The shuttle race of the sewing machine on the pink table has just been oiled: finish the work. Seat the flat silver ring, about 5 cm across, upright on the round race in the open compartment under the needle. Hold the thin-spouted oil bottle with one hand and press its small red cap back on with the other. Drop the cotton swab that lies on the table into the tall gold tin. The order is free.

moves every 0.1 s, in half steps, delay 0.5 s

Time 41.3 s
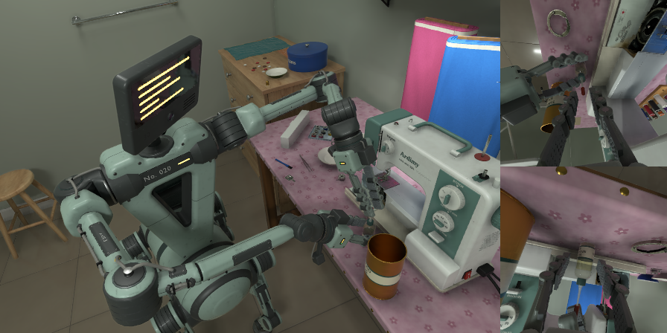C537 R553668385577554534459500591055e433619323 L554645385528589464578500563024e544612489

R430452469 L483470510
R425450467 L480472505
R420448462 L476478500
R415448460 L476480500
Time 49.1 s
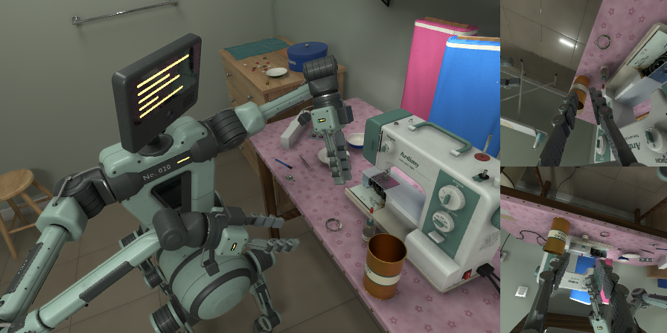C537 R498633359577555533460500592055e377622302 L536624391513588454559531575024e542612493

L487504539
L490502527
L495502513
hold
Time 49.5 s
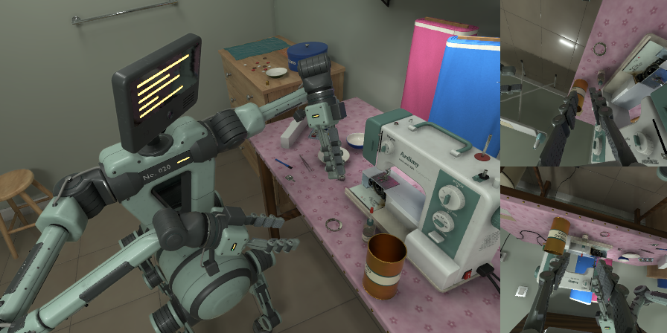C537 R498633359577555534460500592055e377622302 L533625400513588454559531575024e539619499

L500500500
hold
hold
hold
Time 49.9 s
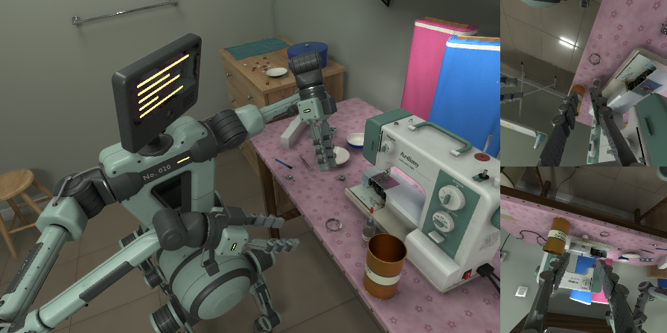C537 R498633359577555534460500592055e377622302 L530625407513588454559531575024e537624501

hold
Le496488506
Le493484510
Le493484512
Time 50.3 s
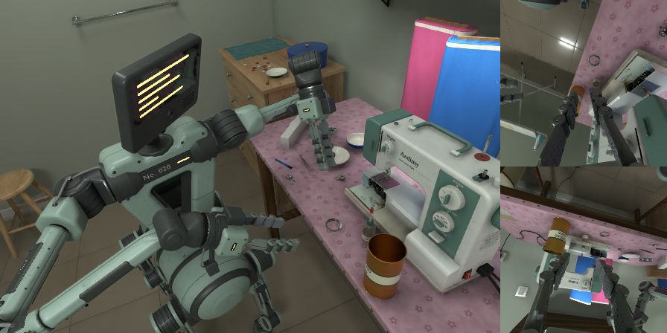C537 R498633359577555533460500592055e377622302 L530625408513588454559531575024e537624502

hold
Le495488509
Re502500499 Le493488510
hold
Le493486508
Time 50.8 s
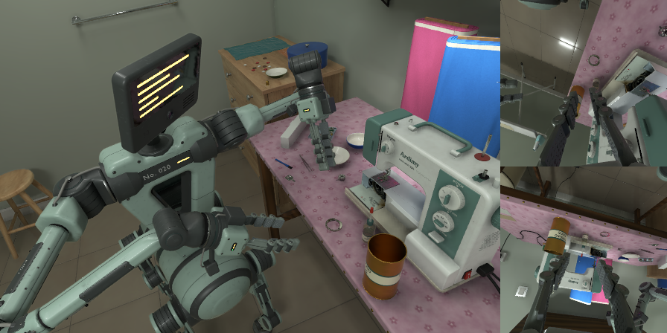C537 R498633359577555533460500592055e377622302 L530625408513588454559530575024e536623502

Le492484511
Le488480512
Re502500499 Le487480515
Re502500499 Le485478516
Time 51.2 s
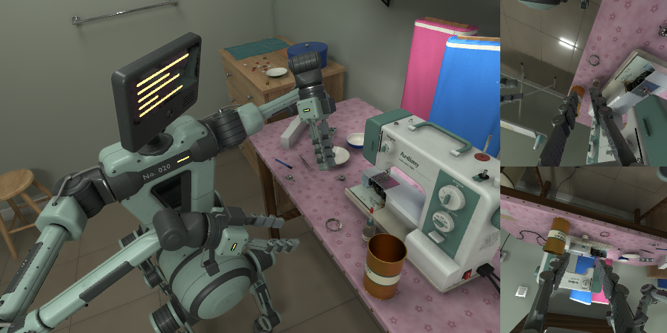C537 R498633359577555533460500592055e377622302 L530625408513588454559530575024e535620505

Le484480514
Le484480514
Le482476517
Le480472518
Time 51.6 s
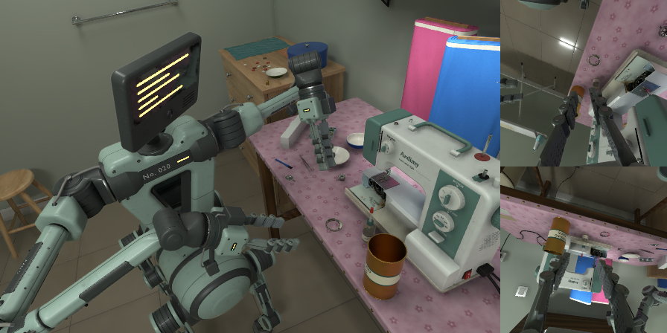C537 R498633359577555533460500592055e377622302 L530625408513588454559531575024e533618506

Le475464518
Le470458521
Le465454523
Le459446521
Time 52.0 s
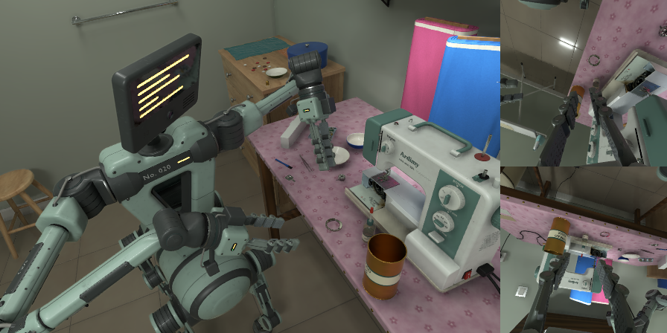C537 R498633359577555533460500592055e377622302 L530625408513588454559530575024e530614509

Le453440522
Le450438517
Le447436514
Le453444509
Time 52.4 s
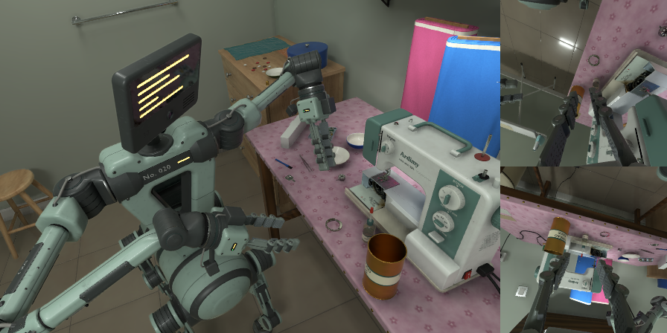C537 R498633359577555533460500592055e377622302 L530626408513588454559530575024e525606513

hold
hold
hold
hold
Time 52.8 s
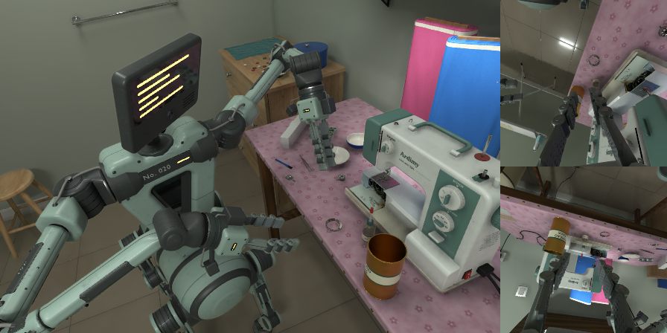C537 R498633359577555533460500592055e377622302 L530626408513588454559530575024e513590518

L502496495506494504494
L504492489511486506500e514460469
L506490484516478510500e514440454
L507488481519472513500e510426442
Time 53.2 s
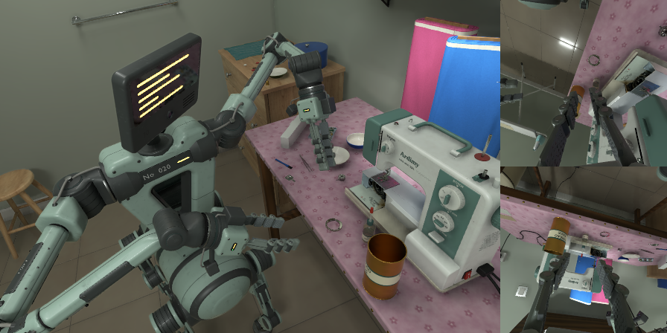C537 R498633359577555533460500592055e377622302 L530625408513588454559531575024e510586519

L510486480522470514500e506420433
L510486478522470514500e500422429
L508486479520470515500e502436428
L508486479519470513500e519460432
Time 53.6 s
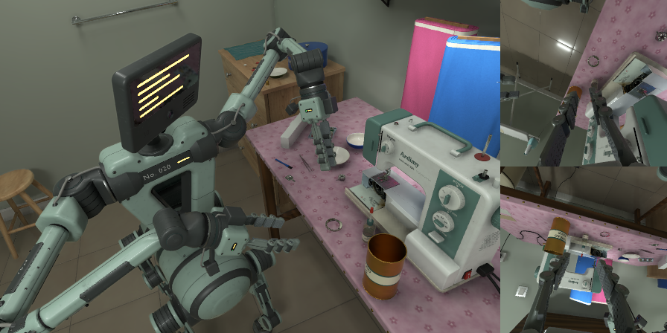C537 R498633359577555533460500592055e377622302 L531624406513591460552528581024e512582515

L508486479519470513500e532478432
L508486479519472513500e534488436
L506488484516478510500e528494447
L504492489511484508500e515492462
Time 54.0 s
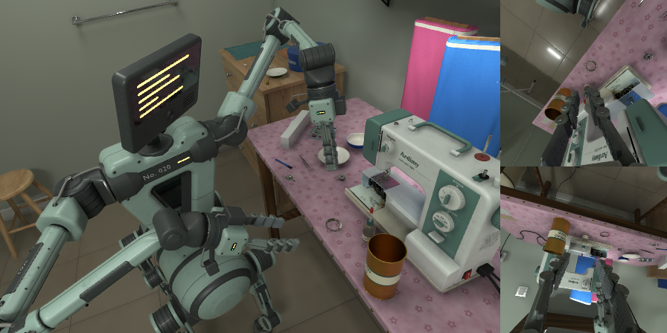C537 R498633359577555533460500592055e377622302 L533621401509598482527515595018e513561496

L502496495506492504500e504494480
hold
hold
hold
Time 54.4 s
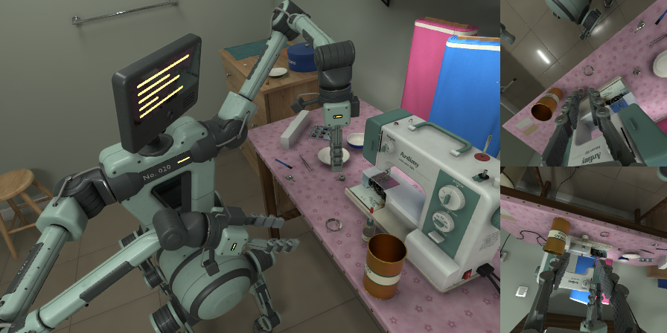C537 R498633359577555533460500592055e377622302 L534618397502600497506502600018e520558482

L500502500
R500506500 L500506500
R500516500e500514500 L500516500e500514500
R500526500e500528500 L500526500e498528501
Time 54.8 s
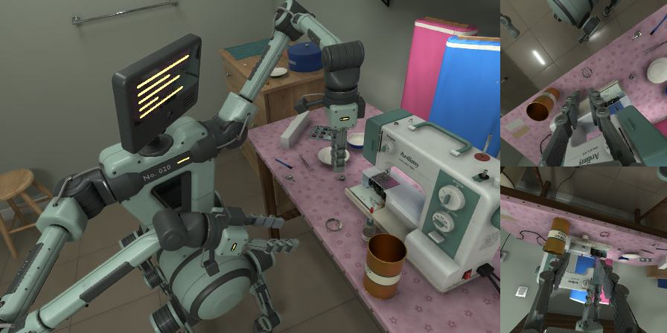C537 R498633359577555533460500592055e377622302 L535617396500600500502500600018e520557480

R500536500e500538500 L500536500e498540501
R500544500e500544500 L500544500e501544502
R500552500e498548501 L500552500e503546501
R500552500e498546501 L500552500e503544501
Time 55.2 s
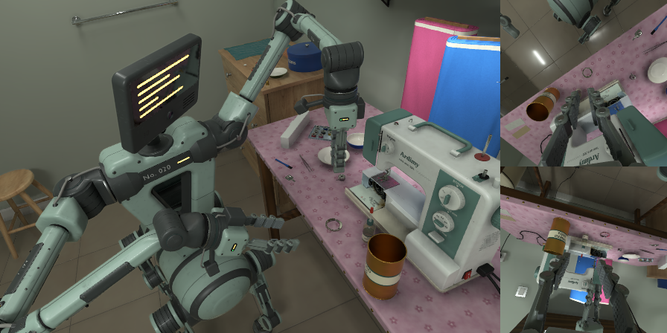C537 R498634359577555533460500592055e377623302 L535619396500600500502500600018e520558480

R500544500e500542500 L500544500e500542500
R500542500e500544500 L500542500e500542500
R500542500e500544500 L500544500e500542500
R500540500e500540500 L500540500e500542500
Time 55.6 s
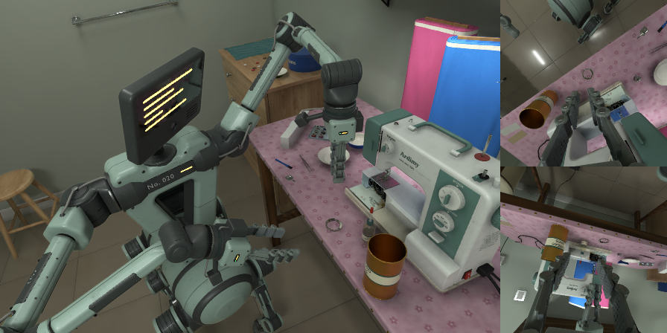C537 R498644359577555533460500592055e377633302 L535629396500600500502500600018e520567480

R500540500e500540500 L500538500e500542500
R500542500e500542500 L500540500e500542500
R500542500e500542500 L500542500e500542500
R500540500e500540500 L500542500e500542500
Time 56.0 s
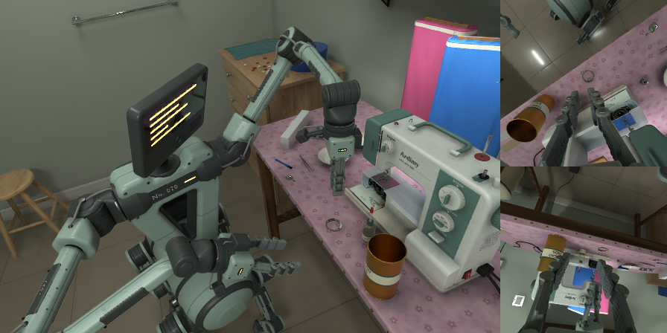C537 R498654359577555533460500592055e377643302 L535639396500600500502500600018e521577480

R500540500e500540500 L500540500e500540500
R500540500e500540500 L500540500e500540500
R500540500e500540500 L500540500e500540500
R500542500e500540500 L500542500e500540500
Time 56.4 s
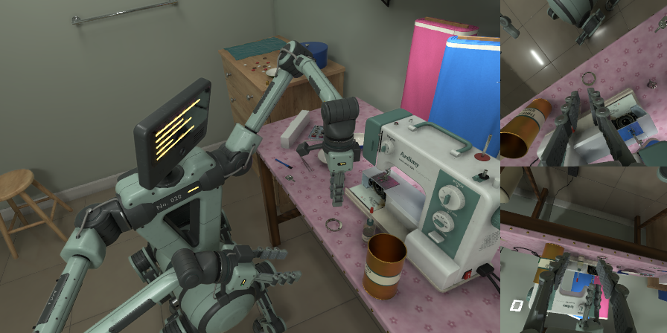C537 R498662359577555533460500592055e377650302 L535647396500600500502500600018e521584480

R500540500e500540500 L500540500e500540500
R500540500e500540500 L500540500e500540500
R500534500e500538500 L500534500e498538501
R500526500e502532499 L500526500e496536500
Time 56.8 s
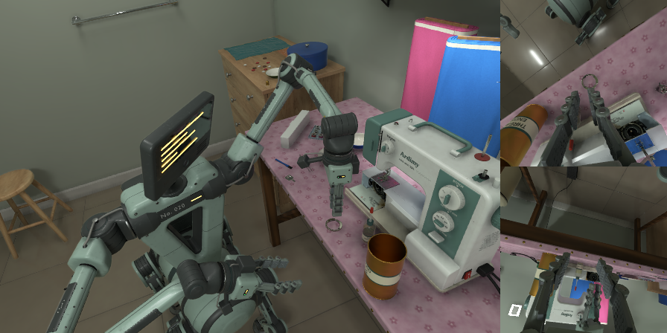C537 R498672359577555533460500592055e377661302 L535657396500600500502500600018e521595480

R500514500e502520499 L500514500e497524499
Le500508500
hold
hold
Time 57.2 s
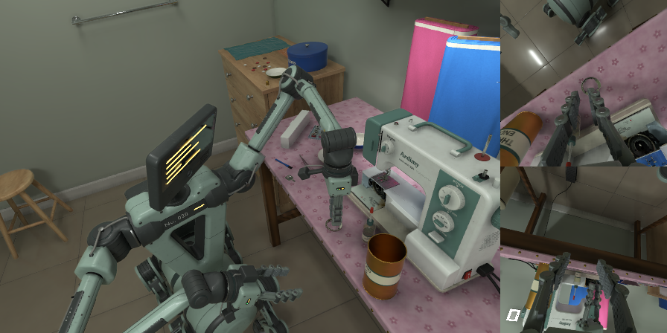C537 R498680359577555533460500592055e377667302 L535665396500600500502500600018e521602480

hold
hold
L500512500
L499524498
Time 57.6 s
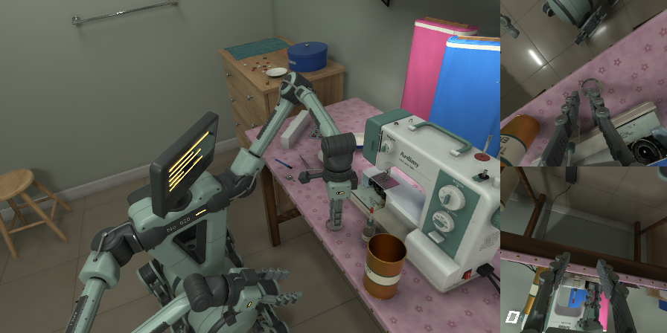C537 R498682359577554533460500592055e377672302 L535667396500600500502500600018e520607480

L500526500
L500522500
L500518500
L500514500
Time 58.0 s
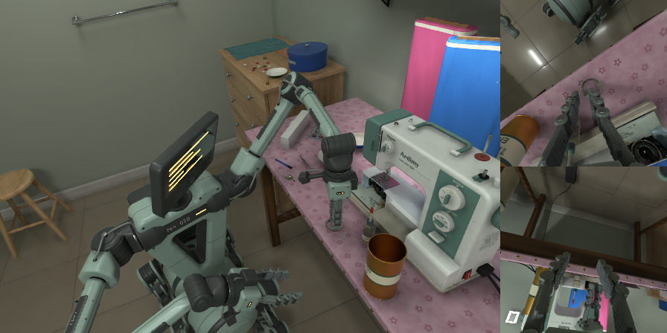C537 R498683359577555533460500592055e377672302 L535668396500600500502500600018e520607480

L500508500
hold
L500502500498500501491
L500502500500500500491
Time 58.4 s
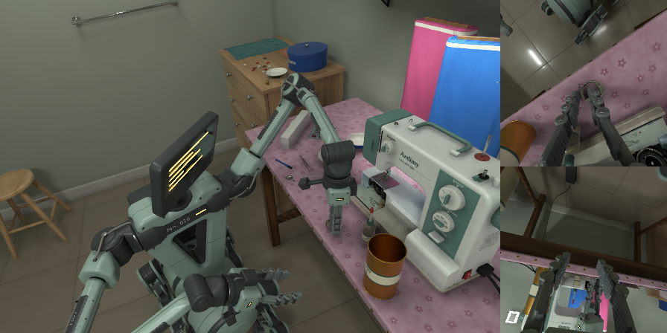C537 R498683359577555533460500592055e377672302 L535673396500600500502500600018e522608480

L500504500500500500482
hold
hold
hold
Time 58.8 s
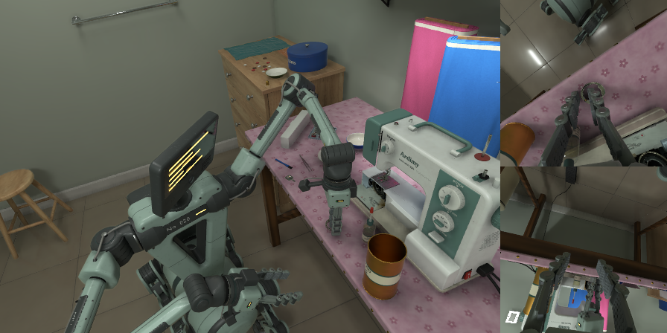C537 R498683359577555533460500592055e377672302 L535673396500600500502500600018e522609480

hold
hold
hold
hold
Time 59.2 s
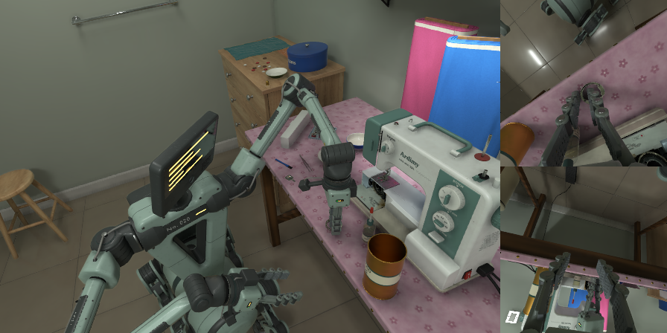C537 R498683359577555533460500592055e377672302 L534674396500600500502500600008e522609480

L500492500500488500500
L503482501500476500500e497498499
L505482502500458500500e500500500
L508490503501442502500e496496500
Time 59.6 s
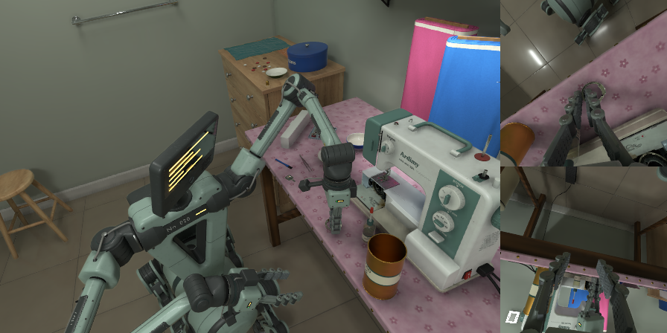C537 R498683359577555533460500592055e377672302 L534674396500600500502500600007e522609480

L509494505500434500500e498500501
L511496504500432500500e499500503
L510498507500432500500e504506505
L507500506500432500500e497500504
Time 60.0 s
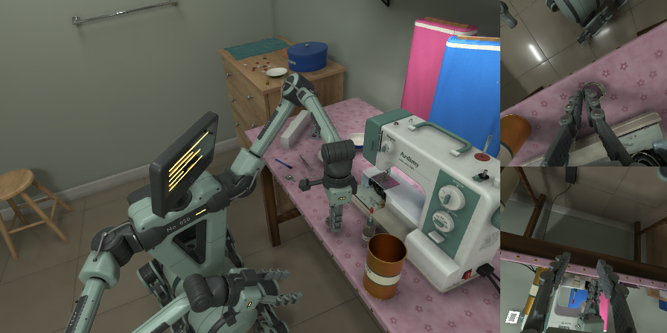C537 R498683359577555533460500592055e377672302 L535671396500600499484501599007e522608480

L506502508500432500500e495500504
L506502508502432499500e498502505
L504504509500432500500e496498506
L504504509500434500500e500504509
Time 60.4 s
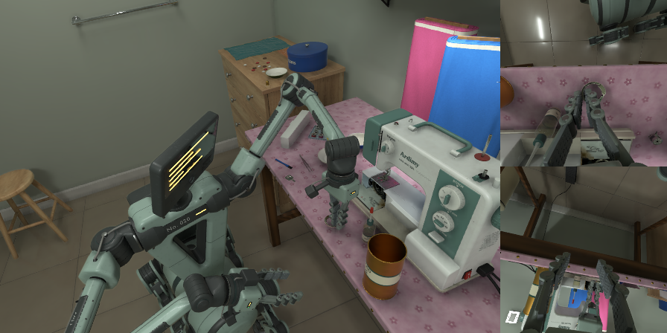C537 R498683359577555533460500592055e377672302 L537670397500600500442500582007e521608481

L504506509500440500500e499502507
L503510507500450500500e491494504
L500510504500468500500
L501514502500482500511
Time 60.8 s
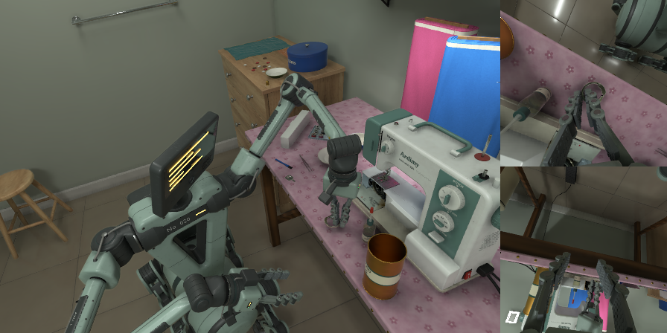C537 R498683359577555533460500592055e377672302 L538671399500600500407500536007e521608482

L500510500
hold
hold
hold
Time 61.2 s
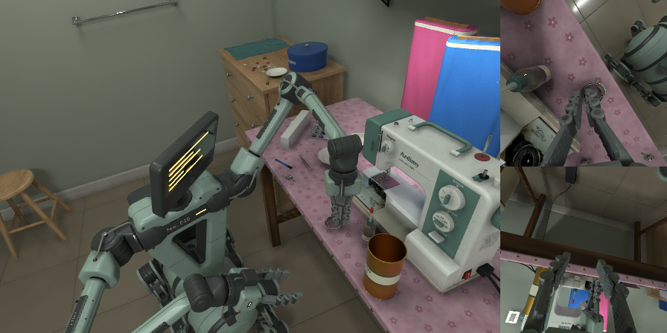C537 R498683359577554533460500592055e377672302 L539672400500600500400500502007e520608483

hold
hold
hold
L500488500500498500500
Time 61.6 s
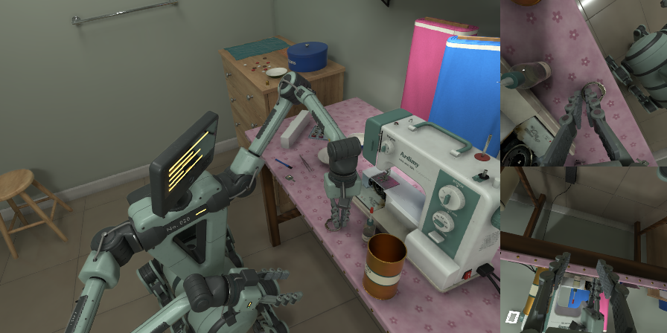C537 R498683359577555533460500592055e377672302 L539674400500600499400500497011e519608483

L500474500499496498500e503508505
L496474502493484494500e506518522
L494486505487470491500e492514535
L490494507483460488500
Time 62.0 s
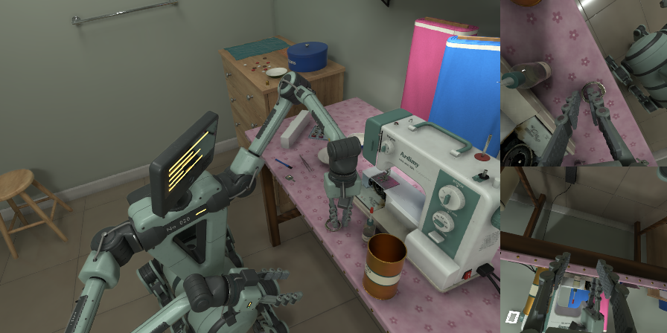C537 R498683359577555533460500592055e377672302 L539674400500600499400500497018e519608483

L488498508482456486500
L488498508482454484500e476510542
L488498508479452483500e481514540
L490498507480452485500e476506533
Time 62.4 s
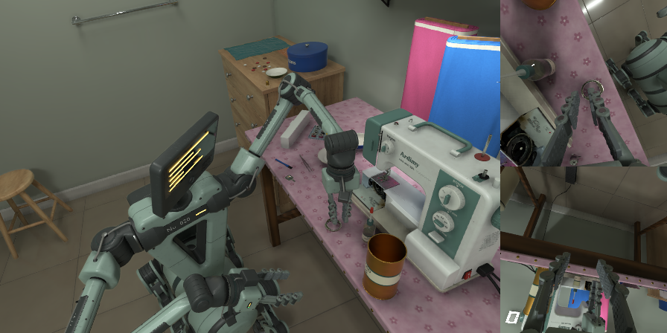C537 R498683359577555533460500592055e377672302 L538669401504600495401504484018e519610488

L488498508480452485500e479506525
L488500508480454485500e481504520
L489498510480454485500e487504515
L489498510482452486500e497506508
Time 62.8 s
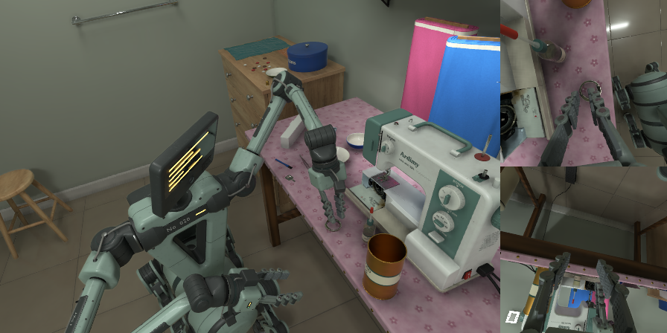C537 R498683359577555534460500592055e377672302 L536669403520597484414509450018e513611497

L489500510482454486500e504504498
L490500507483460488500e503498496
L494498505487468491500e493488494
L495500504491478495500e490488493
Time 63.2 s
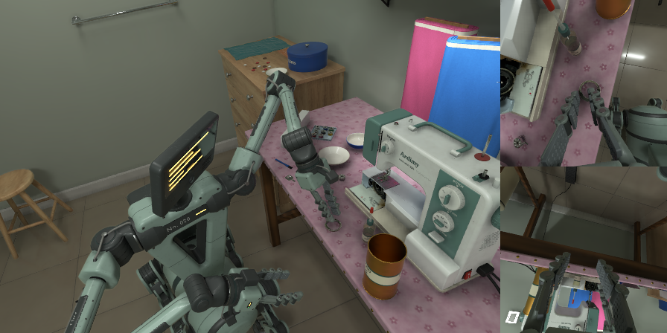C537 R498683359577554534460500592055e377672302 L533668404538590480438508422018e508612502

L497498504494486496500e500496496
L499500503496492497500e509502496
L498502501497494499500e512506497
Le509504496
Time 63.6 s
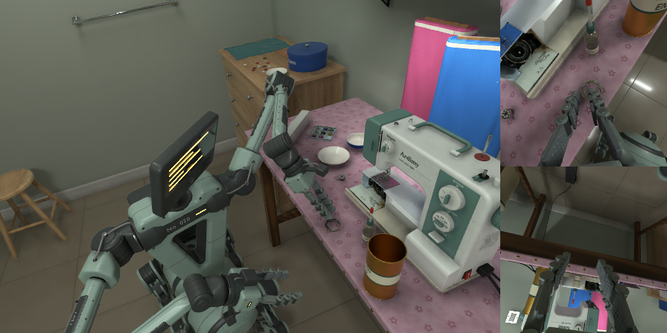C537 R498683359577555533460500592055e377672302 L531668406551584482462503407018e509613502

hold
hold
hold
L510506498500498500496
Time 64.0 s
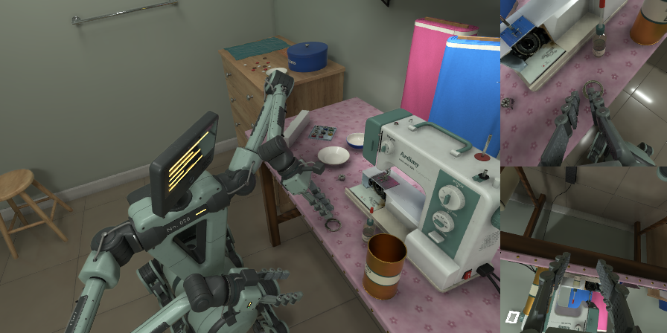C537 R498683359577555533460500592055e377672302 L531668407555582484472499404018e509612501

L520512495
L520516495500496500500
L516514497
L508514498
L502514499
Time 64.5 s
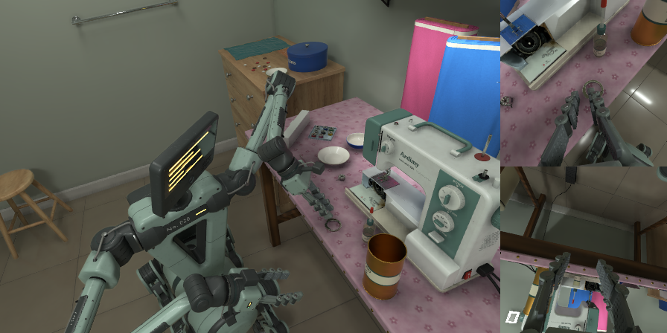C537 R498683359577555533460500592055e377672302 L531668407555582484473499404018e510612500

hold
L500502500
hold
L500500500500500500486
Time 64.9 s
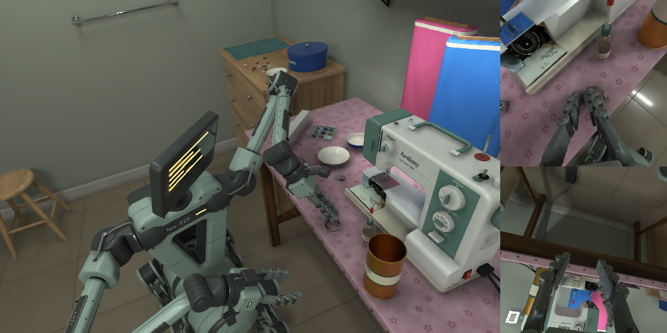C537 R498683359577555533460500592055e377672302 L535671406555582485475500403014e511612499

hold
hold
hold
hold
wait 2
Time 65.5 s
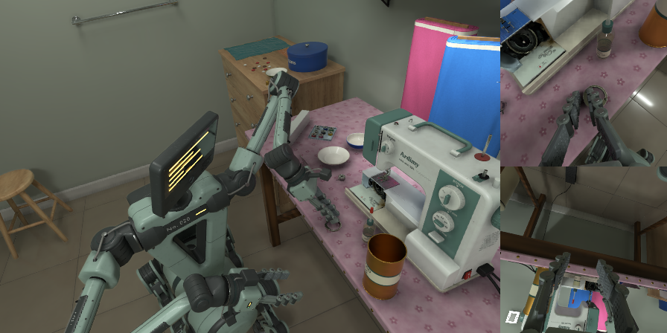C537 R498683359577555533460500592055e377672302 L535673406555582485475499403014e512612498

hold
hold
hold
L500492500
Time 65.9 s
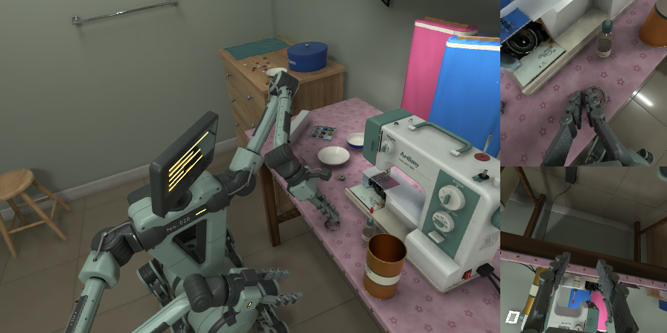C537 R498683359577555533460500592055e377672302 L535673406555582485475499403007e512612498

L500482500
L500478500
L500478500
L500482500
L500488500
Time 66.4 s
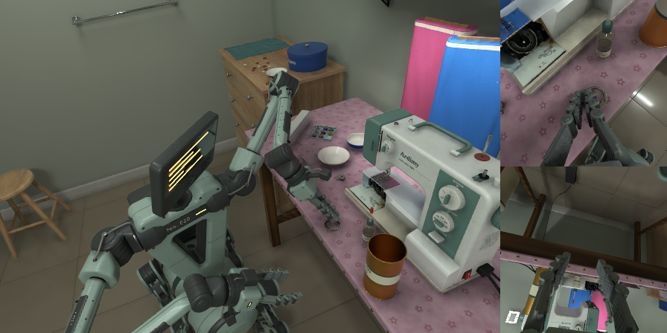C537 R498683359577555533460500592055e377672302 L535673406555582485475499403006e512612498

L500492500
hold
hold
hold
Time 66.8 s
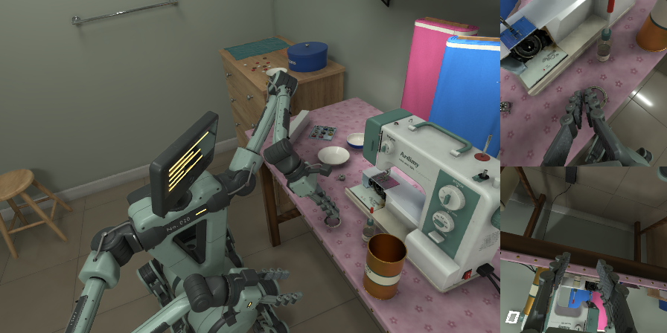C537 R498683359577555533460500592055e377672302 L535668406555582485475499403006e510611499

L500500500
hold
hold
L507494501509508496500
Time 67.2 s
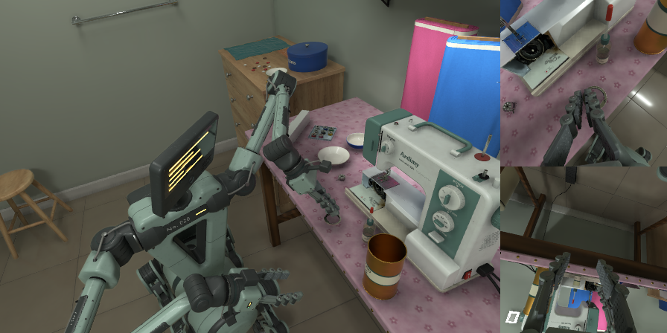C537 R498683359577555533460500592055e377672302 L535667406555582485475499403006e510611499

L514488502519520489500
L521484501527530483500
L523480502535536479500
L526478503538538478500
L526480503538540478500
L524482504539538480500
L521482503540536481500
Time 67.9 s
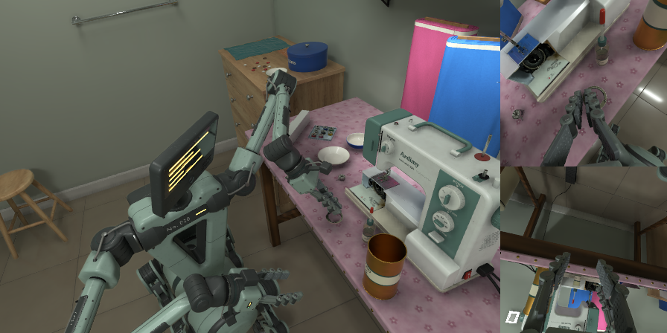C537 R498683359577555533460500592055e377672302 L537664406560579488463514408006e510610498

L521482501542536480500
L521486503543536480500
L521488503544534481500e526516494
L519488502545534483500e530520493
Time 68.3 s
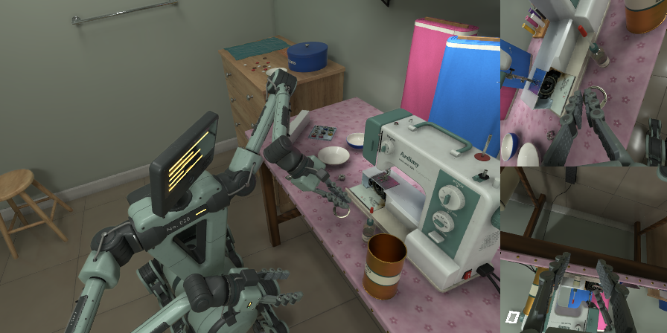C537 R498683359577555533460500592055e377672302 L543660407569572491444546431006e510609496

L519492502545532483500
L517490503547532482500
L516494501548532484500
L514496502549530486500
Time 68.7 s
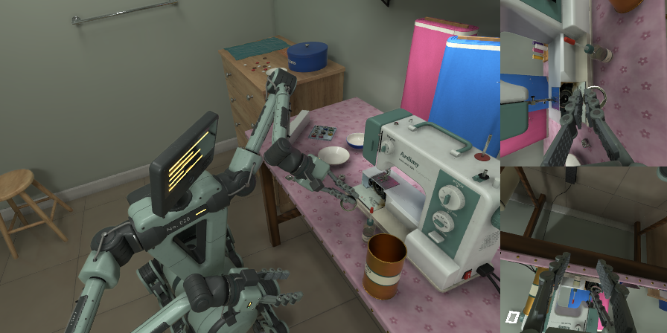C537 R498683359577554533460500592055e377672302 L548656407577564494438572467006e512610495

L512500503549530486500
L512502501550528488500
L509504500550528488500
L509506500552528489500e519510493
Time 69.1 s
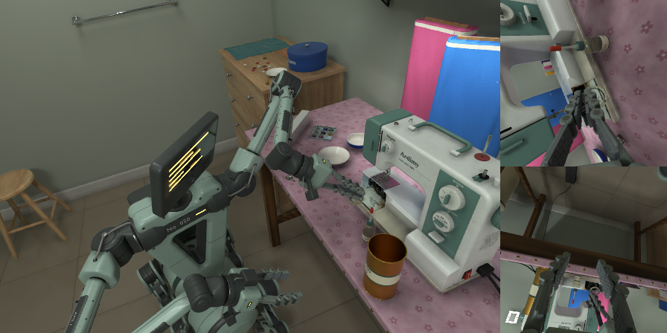C537 R498683359577555533460500592055e377672302 L551655408582557495444582505006e514610494

L512510503550526490500e526516494
L514516502548524493500e511506495
L510516502540520495500e501500497
L510516502527514496500
